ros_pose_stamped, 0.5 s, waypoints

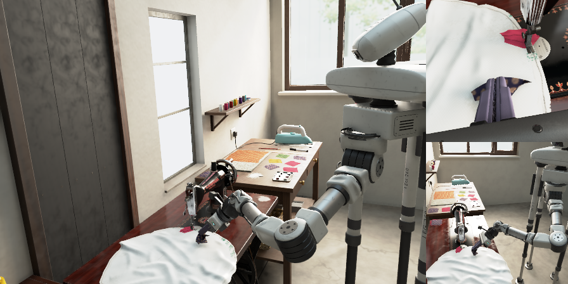R 667 -362 803, 52 -53 -67, -71 -70 0, 2. Camera 1022 838 1467, -32 -92 -24, -94 34 -5
pose: {position: {x: 0.6673, y: -0.3623, z: 0.8031}, orientation: {x: 0.842, y: -0.354, z: 0.376, w: 0.155}}
gripper: {position: 0.0015}

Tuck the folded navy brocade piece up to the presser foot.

pose: {position: {x: 0.6509, y: -0.4168, z: 0.8058}, orientation: {x: 0.842, y: -0.354, z: 0.375, w: 0.156}}
gripper: {position: 0.0032}
